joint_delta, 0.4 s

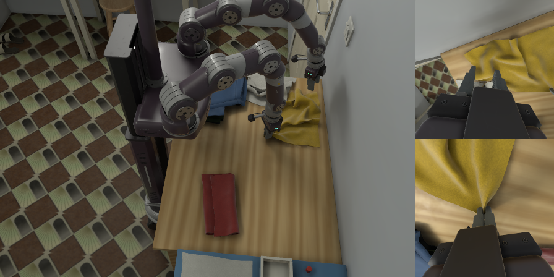R joints -29 62 16 91 0 11 6, 402 1 839, -1 0 -100, 39 -92 0, 6. L joints 4 61 6 76 1 28 -35, 590 222 944, 17 0 -99, -49 -87 -8, 41. Torso joints 826. Base. Camera 239 -931 2140, -6 56 -83, 100 10 -1

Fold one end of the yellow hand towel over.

R501488512522502480492501 B500500500
